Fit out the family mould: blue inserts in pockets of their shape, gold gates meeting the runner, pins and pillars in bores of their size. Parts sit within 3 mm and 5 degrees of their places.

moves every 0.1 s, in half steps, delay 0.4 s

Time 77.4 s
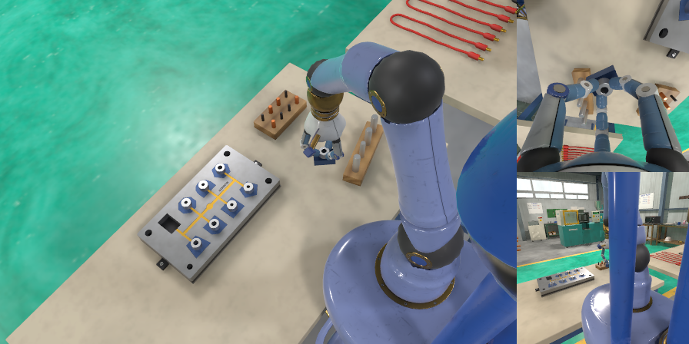C557 R512745417501600500447500585018t500485644i516509645m484507645e536629359

R361498459500530502500i458485466m536480468
R363500460500530502500t500519488i468498479m524469472
R361504459500530502500t500483511i510515510m474506517
R363504460502530502500t500481512m474506517
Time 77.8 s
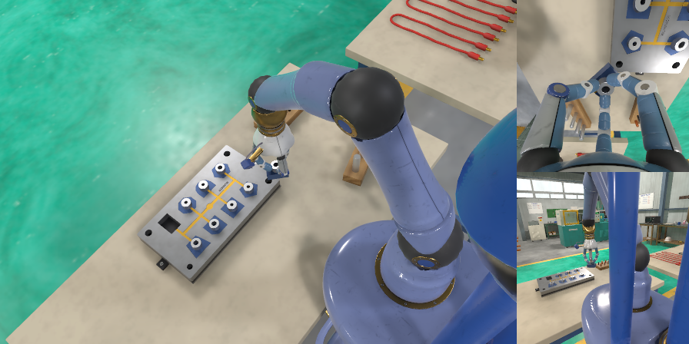C557 R484745409501600500467500594017t500488643i520498644m491516645e524632357

R407502471502520502500
R464502486499508504500i503508504m483500508
Rt500498501i499507502
hold
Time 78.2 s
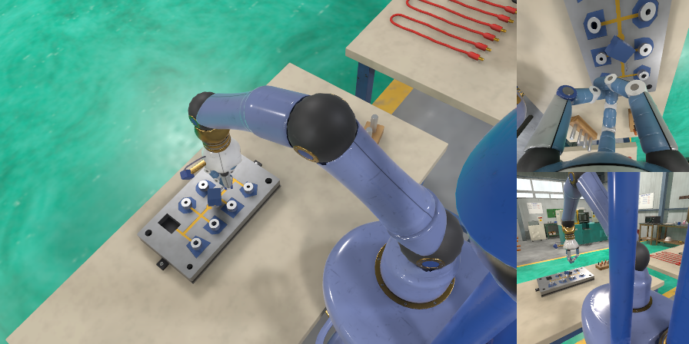C557 R455745401501600500489500599002t500499638i511491640m510507633e508640354

Rt500499500
R500500500500502500500t500496500i501503500m497501500
R502498502500508500500t500491500i507505500m492504500
R501496504500520500500t500486500i511507500m488507500
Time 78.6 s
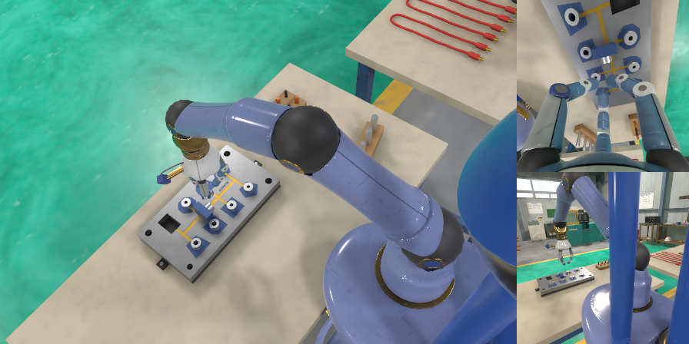C557 R447745398500600500495500600016t500484646i516506647m487509647e502645352

R500496510500544500500t500483500i515509500m485509500
R500500514500566500500t500482500i516509500m484510500
R501506518500580500500t500482500i517510500m483510500
R501512518500582500500t500482500i517510500m483510500
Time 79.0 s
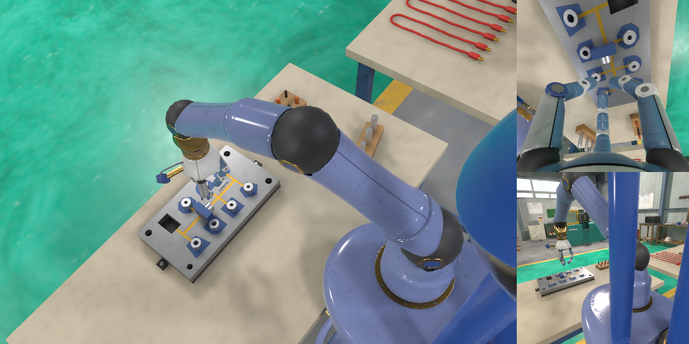C557 R447745398500600500499500600026t500479646i518510647m482510647e502644352

R502530514500564500500
R501546508502540498500
R501542504502518498500
R500526500
